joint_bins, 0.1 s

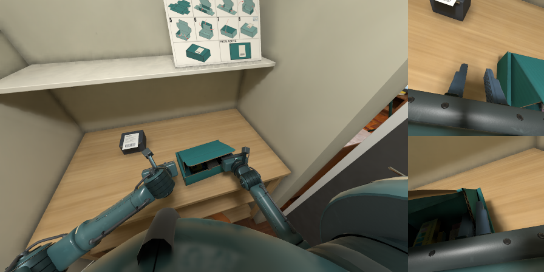R joints -9 11 -6 103 5 -16 12, 521 -224 92, 97 11 -23, 9 -99 -10, 3. L joints 30 21 -63 113 -11 -93 71, 469 79 128, 75 13 -65, 16 -99 -1, 30. Torso joints 474. Base. Head -14 43. Camera 109 -19 608, 71 -17 -68, -24 -97 0

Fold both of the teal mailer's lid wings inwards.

128 128 128 128 128 128 128 11 141 117 142 108 155 120 114 69 128 128 128 128 128 128
